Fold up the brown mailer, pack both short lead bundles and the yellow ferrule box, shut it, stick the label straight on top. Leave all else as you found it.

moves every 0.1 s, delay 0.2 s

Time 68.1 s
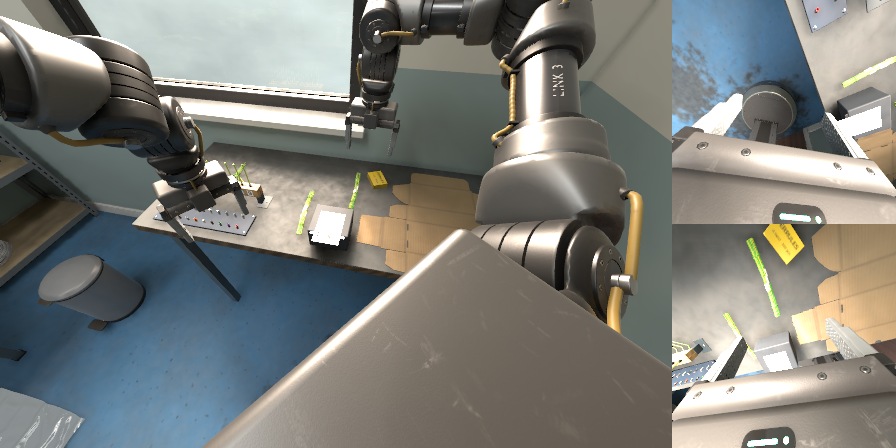C551 R523593394500600500596500471110e572514360 L436595327500600500578500562110e424494268 E462551

hold
R496500498500500500497 L501499500500489500497
R492500497500500500493 L502499500500477500500
R488500495 L502499499500465500500e485510503
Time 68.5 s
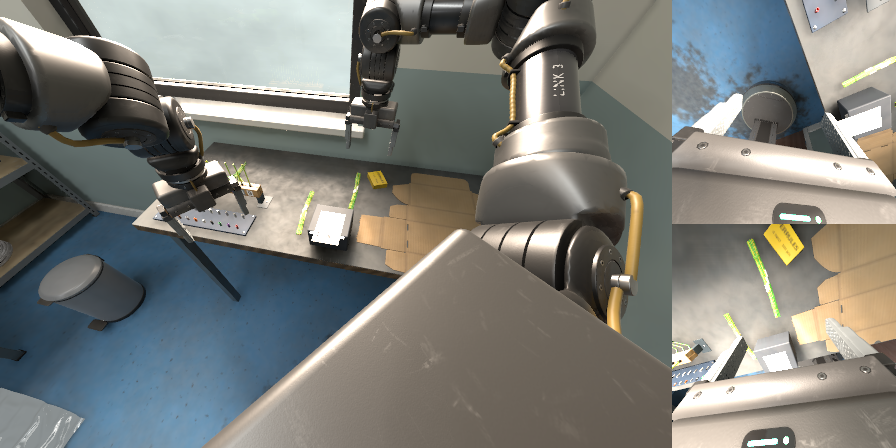C551 R523593394500600500596500471110e572514360 L436594327500600500575500566110e424494268 E462551

R486499494500500500496 L502499499500457500492
R485499493 L502499499500453500500
R485500493500499500495 L503499499500452500496
R485500493 L504499499500452500500
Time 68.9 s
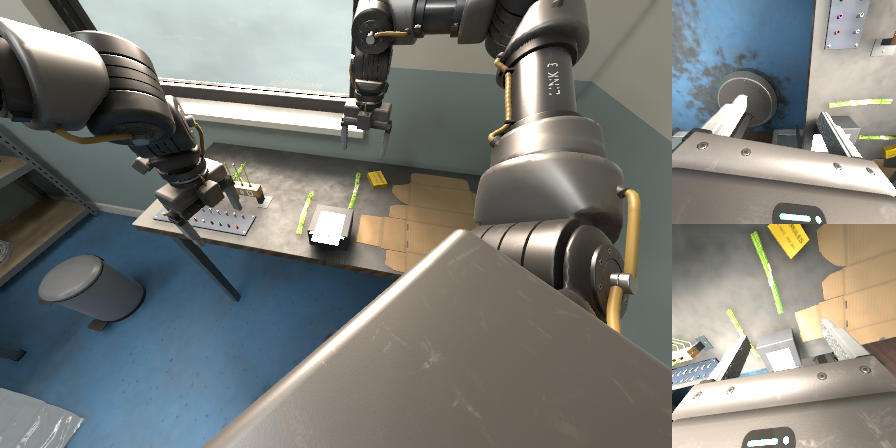C551 R518593392500600500596500471099e569513360 L437594327500600500529500596099e419498269 E462551

R485499494500500500496 L504499499500452500495
R485499494 L503499499500453500500
R484499494500500500496 L502499499500453500496
R484500493 L503499499500452500500
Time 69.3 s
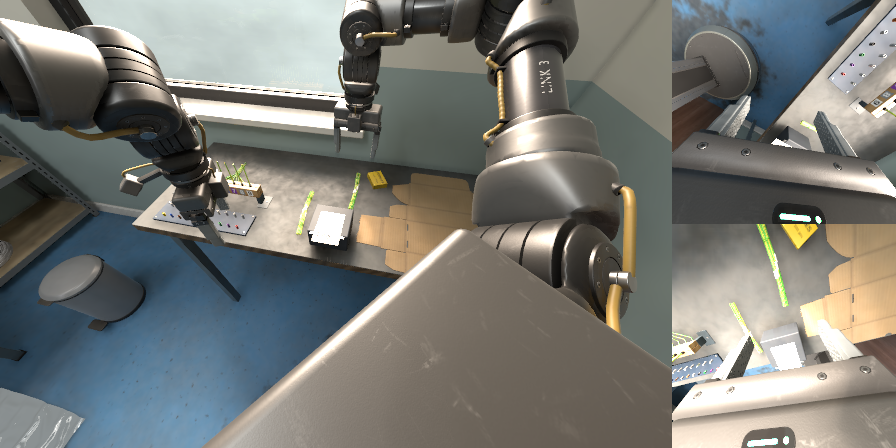C551 R512592389500600500596500472090e565512361 L439594326500600500464500593090e415501270 E462551

R485500493500499500495 L503499499500452500495
R486499493 L503499499500452500500
R485499494500500501496 L503499499500452500496
R485499494 L503499499500452500500
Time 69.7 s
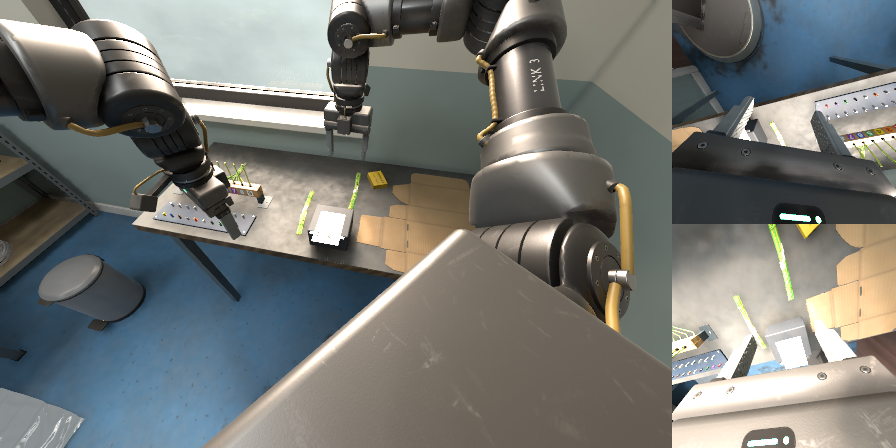C551 R506592387500600500596500473081e560512361 L440593326500600500414500551081e412506272 E462551

R485500493500500500495e487496499 L503499499500452500496e498506502
R485499493 L503499499500452500500e502500501
R485499493500499500496 L503498499500452500495
R485499494 L503498499500452500500e503497500
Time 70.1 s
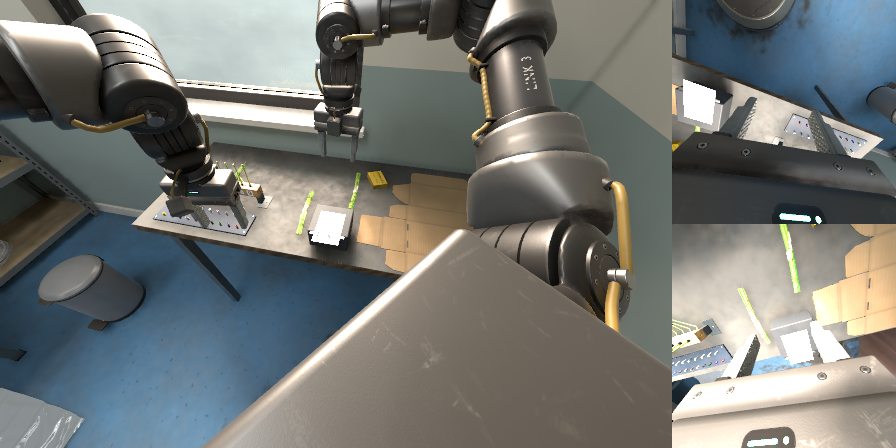C551 R500592384500600500596500472072e555510361 L441593326500600500401500487073e411508272 E462551

R485500494500500500496 L503500499500453500496
R485499494 L503499500500452500500e504497500
R485499493500500500495 L504499499500452500496
R485499493 L503498499500452500500e504497500
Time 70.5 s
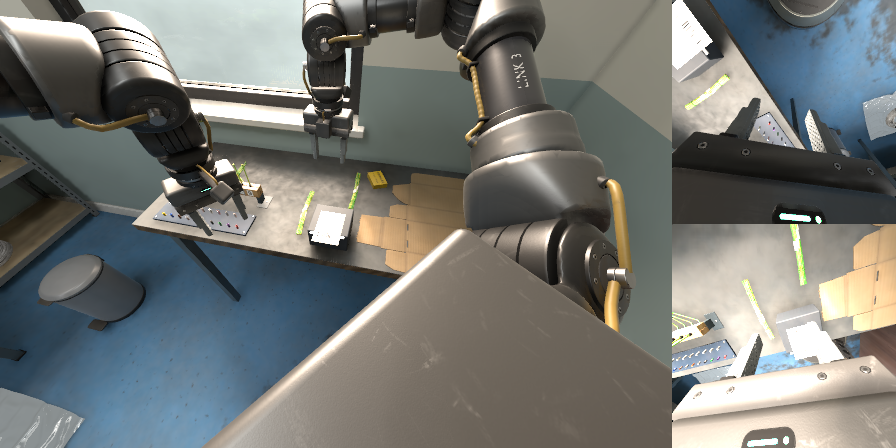C551 R494592382500600500596500473064e550510361 L442593326500600501430500429064e412508273 E462551

R485500493500500500496 L503499498500452500495
R485500494 L503499499500452500500e503496499
R485500494499499501496 L503499499500452500496
R485499494 L503499499500453500500e502498500
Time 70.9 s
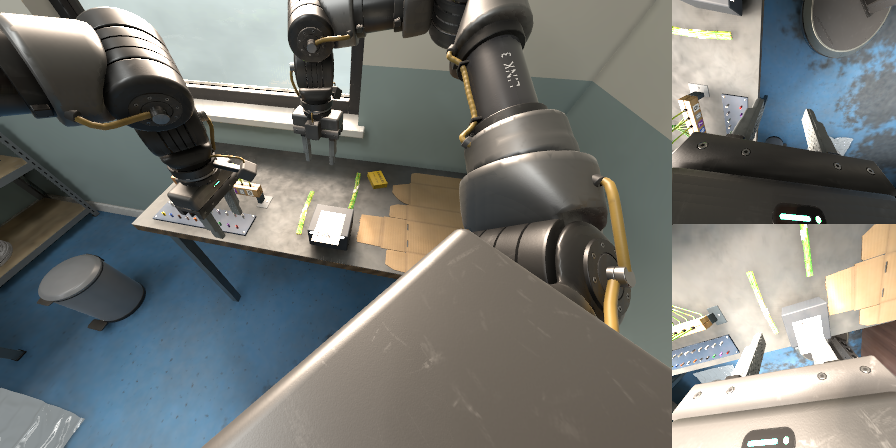C551 R488592379500600500596500473055e545509361 L444592325500600501489501401055e412507273 E462551

R485499493500500500495 L503499499500452499496e501499500
R485499493 L503499499500452500500e502498500
R485499493500500500496 L503499499500452500495e502498500
R484499494 L503499499500452500500e502499500
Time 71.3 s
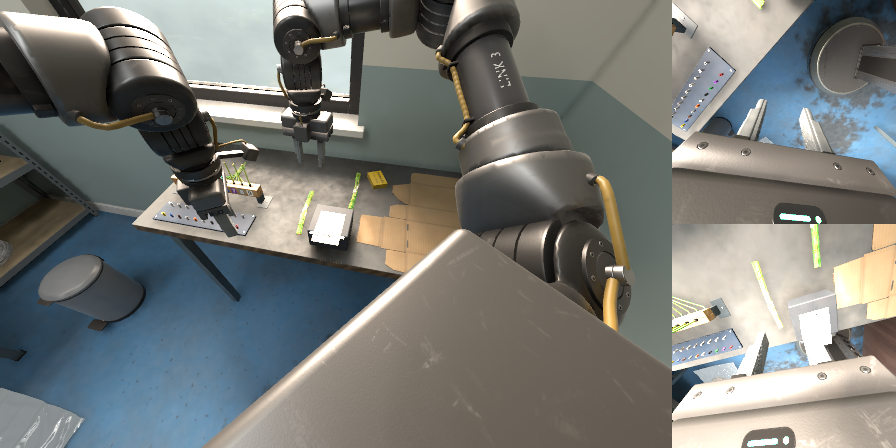C551 R482592377500600500596500473046e540509361 L445592325500600501552501414047e413507273 E462551

R486500494 L503499499500454499500e502497499
R488500495 L503499499500461499500
R491499496 L501499499500471500500
L501499500500484500500
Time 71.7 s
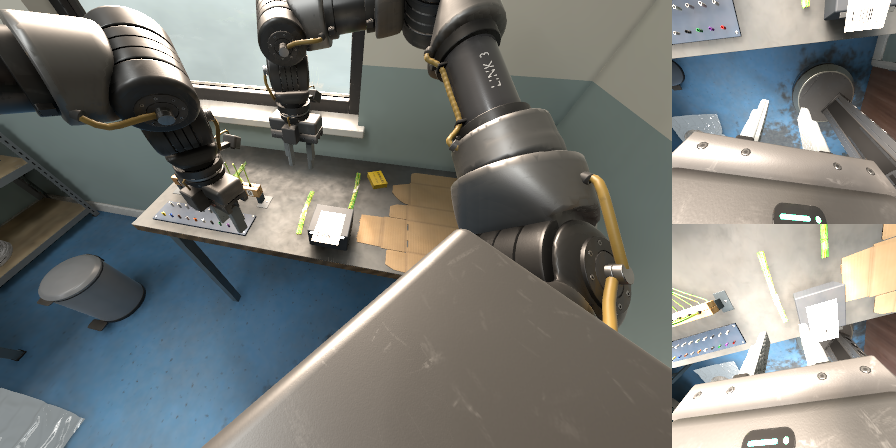C551 R476591374500600500596500473042e535509360 L446591325500600500592500460042e414506273 E462551

R498500499500499500497 L500500500500494500497
L500500500500499500497
L500500499500500500497
hold
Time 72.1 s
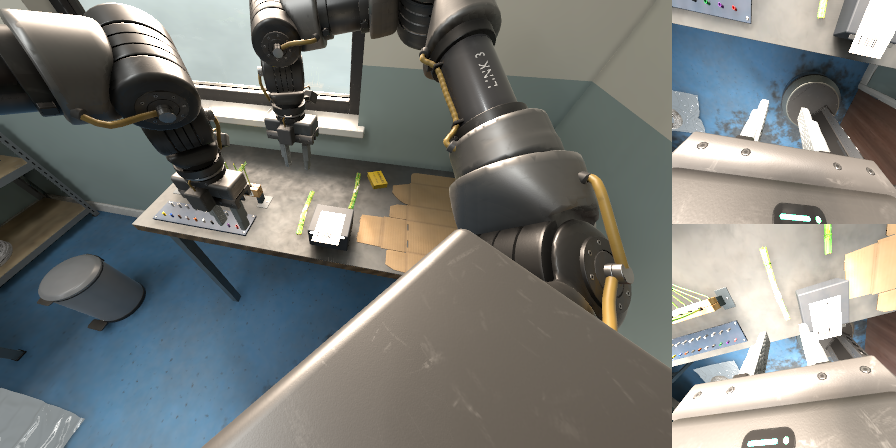C551 R475591374500600500597500474042e533509360 L446591325500600500597500474039e413507273 E462551

hold
L500500500
hold
hold
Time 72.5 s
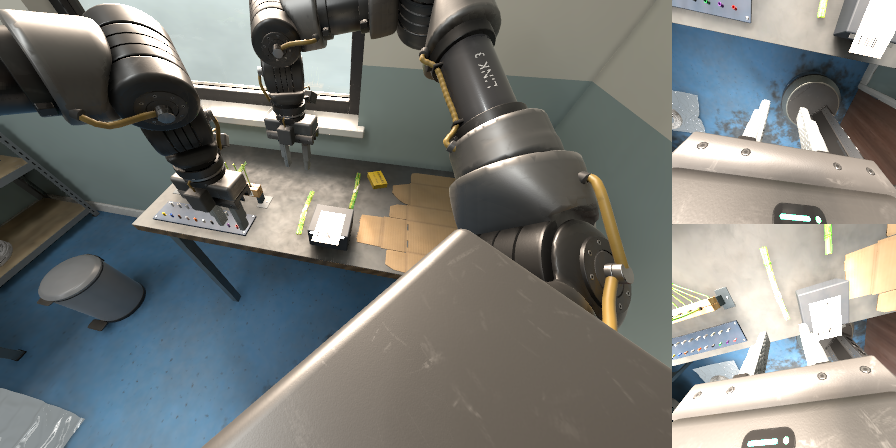C551 R475591374500600500597500474039e533509360 L446591325500600500597500474039e413507273 E462551

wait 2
B500500501
B500500504
B500500505
B502500504
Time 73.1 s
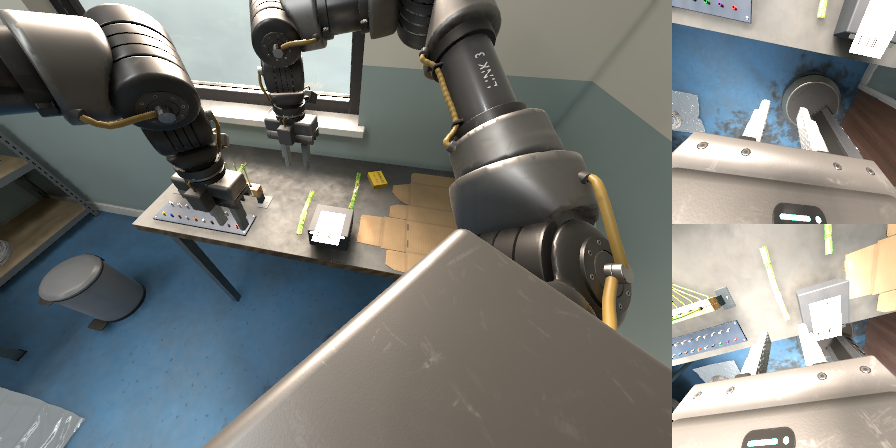C551 R475591374500600500597500474039e533509360 L446591325500600500597500474039e413507273 E462551

B508500501
B519500500
B531500499
R498502503 B542500500
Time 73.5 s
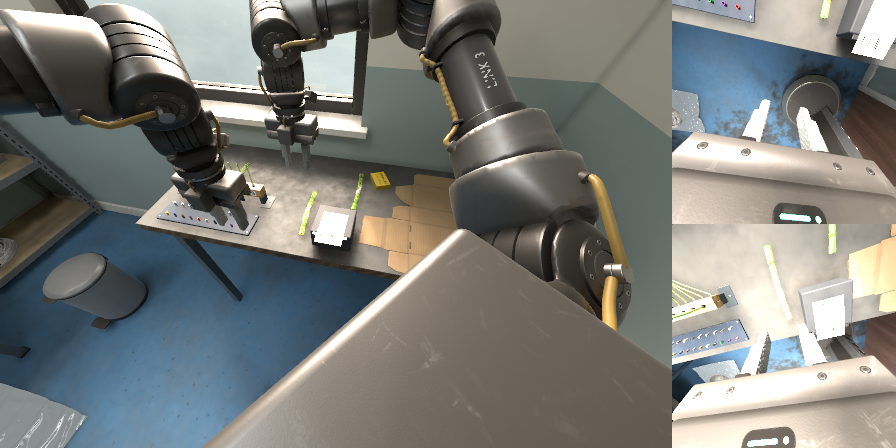C551 R474591374499600500597501474039e533509361 L446591325500600501597501474039e413507274 E462551

B550500500
B558500500
B563500500
B567500500
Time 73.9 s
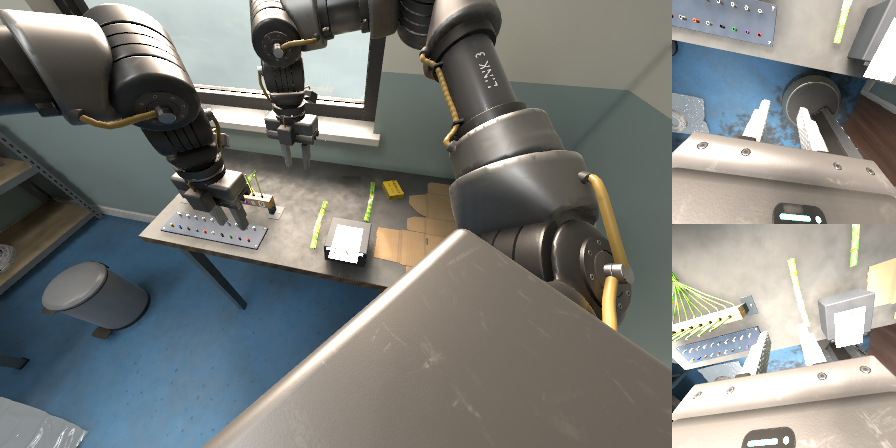C551 R475591374500600500597500474039e534509360 L446591325500600501597500474039e413507273 E462551

B568500500
B567500499
B564500500
B558500500
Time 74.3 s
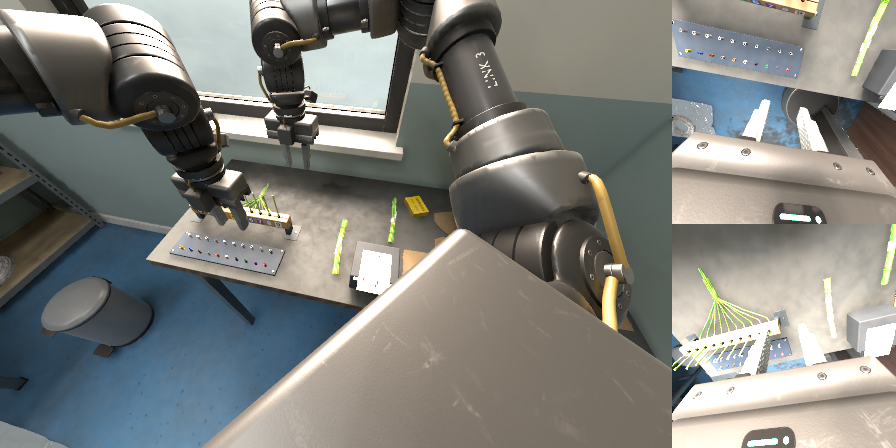C551 R475592374500600500597500474039e534509360 L446591325500600500597500474039e414507273 E462551

B551500500
B542500500
B532500500
B522500500
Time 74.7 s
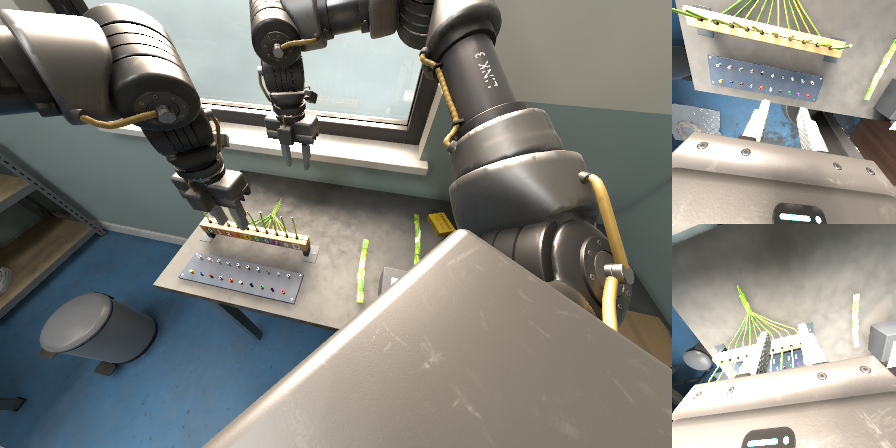C551 R475592374500600499597500474039e534509359 L446592324500600500597500474039e414507273 E462551

hold
B502500497
B499500491
B500500484
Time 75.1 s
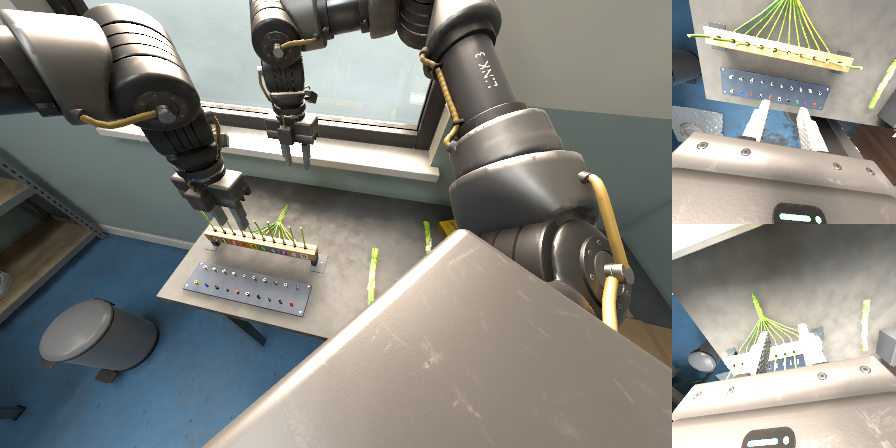C551 R475592374500600499597500474039e534509359 L446592324500600500597500474039e414507273 E462551

B500500476
R500501502500501500500 L500501502 B500500470
R501501501 L501500501 B500500463
B500500456
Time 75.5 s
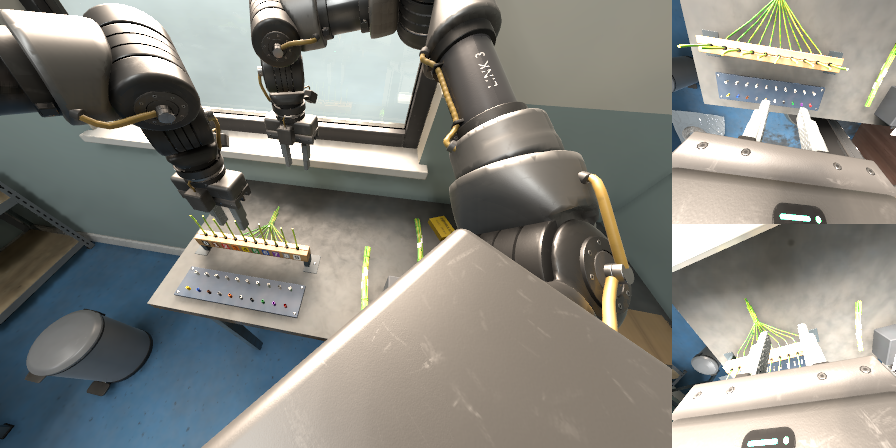C551 R475591374500600500597500474039e534509360 L446591325500600500597500474039e414507273 E462551

R502499499 B500500450
B500500445
L500500501 B500500439
L500500501 B500500434
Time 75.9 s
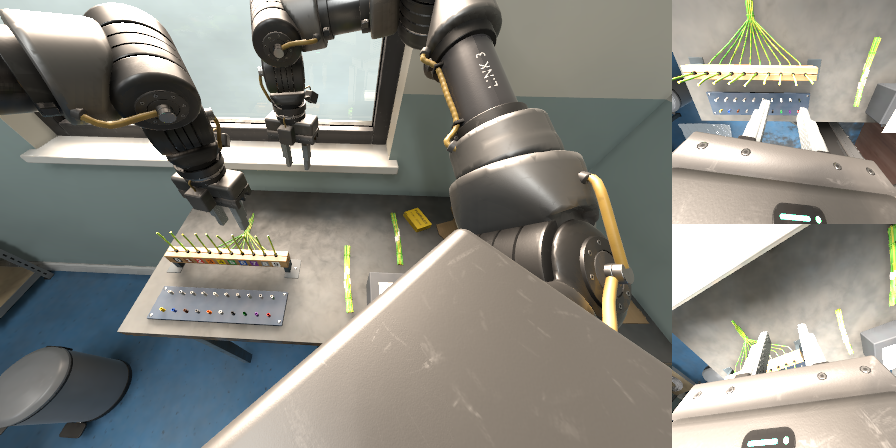C551 R475591374500600500596500473039e534509360 L446591325500600501597500474039e414507273 E462551

B500500430
R502499499 B500500425
B500500422
L501500500 B500500419
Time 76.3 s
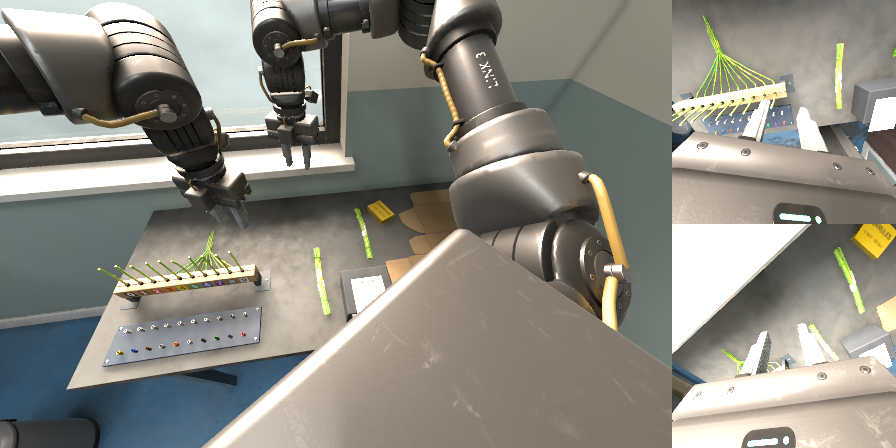C551 R475591374500600500596500473039e534509360 L446591325500600500597500474039e414507273 E462551

R500500500 B500500417
B500500415
B500500415
L500499499500501500500 B500500414
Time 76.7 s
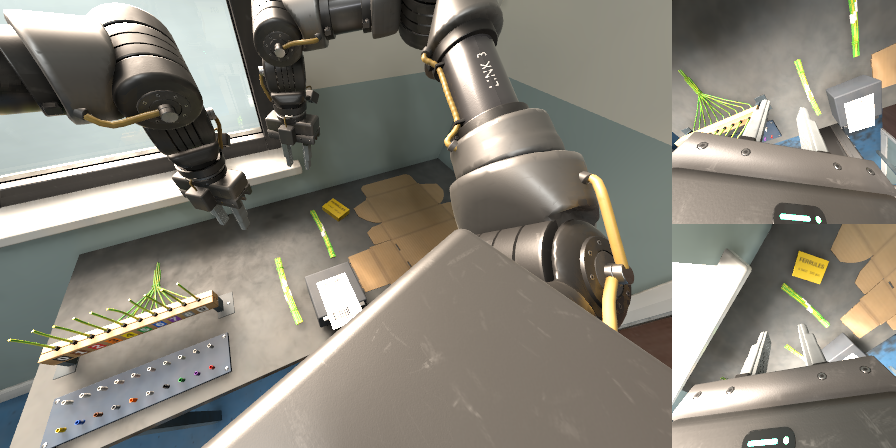C551 R475591374500600500596500473039e534509360 L447591325500600500597500474039e414507273 E462551

B500500414
B500500414
B500500416
L501500499 B500500419
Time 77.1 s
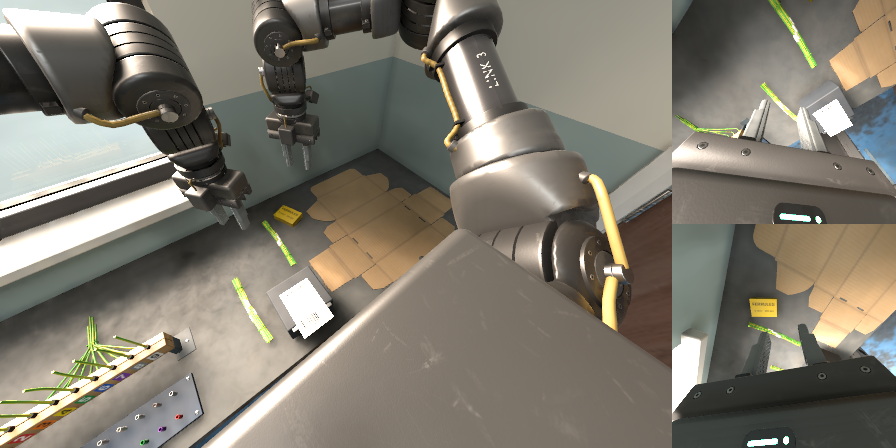C551 R475591374500600500596500473039e534509360 L446591325500600500596500473039e414507273 E462551

L500500499 B500500421
B500500423
B500500429
B500500433
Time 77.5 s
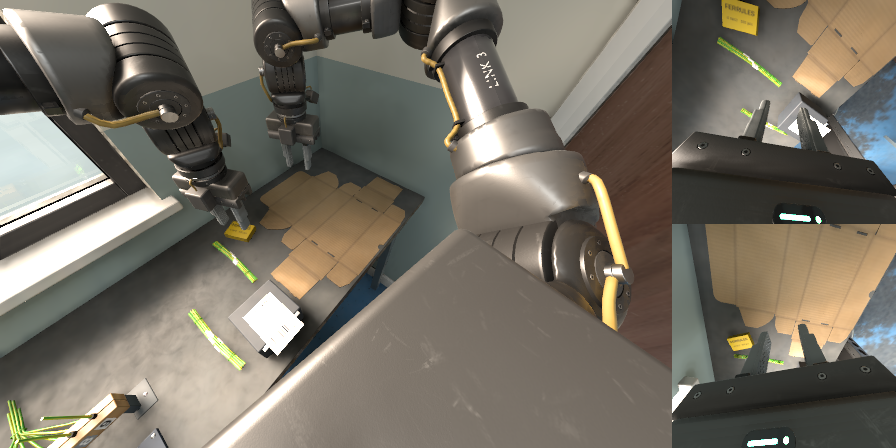C551 R475591374500600500596500473039e534509360 L447591325500600500596500473039e414507273 E462551

B500500437
L499500499 B500500443
R499499499 B500500449
B500500455
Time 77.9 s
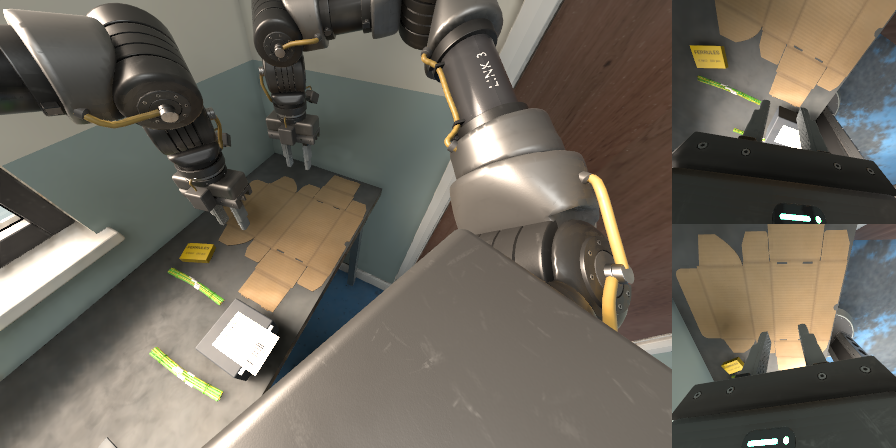C551 R475591374500600500596500473039e534509360 L446591325500600500596500473039e414507273 E462551

L499500499500499500500 B500500460
R499500500 B500500468
B500500475
R499500499 B500500482
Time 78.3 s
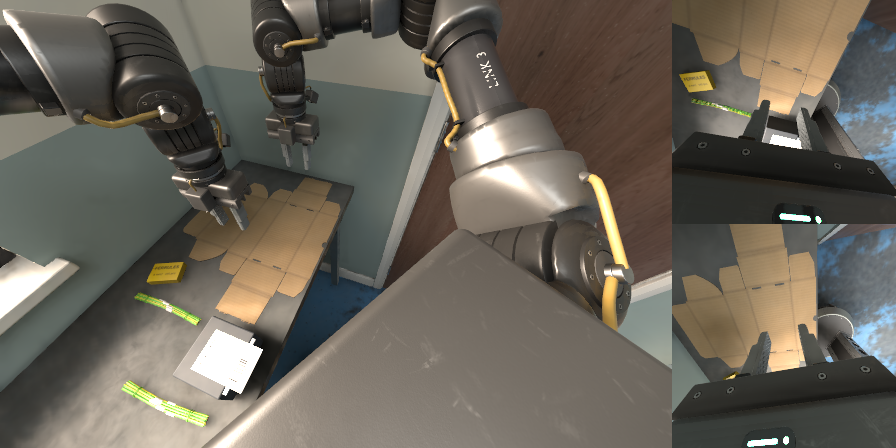C551 R475591374500600500596500473039e534509360 L446591325500600500597500474039e414507273 E462551

B500500488
R498500499 L498499499
hold
L499500499
